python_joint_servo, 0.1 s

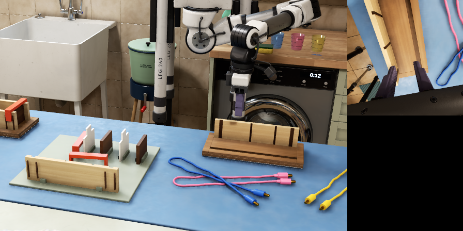R joints -91 108 83 131 72 84 -123, 563 137 144, 0 1 -100, 99 -13 0, 34. Torso joints 660. Base. Camera 1984 64 721, -92 -8 -39, -10 99 2
arm.servo_j([-1.592, 1.886, 1.441, 2.292, 1.253, 1.461, -2.139])
arm.gripper.move(0.034)
torso.move(0.660)
base.move(0.000, 0.000, 0.000)

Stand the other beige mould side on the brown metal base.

arm.servo_j([-1.426, 1.920, 1.458, 2.246, 1.231, 1.441, -2.255])
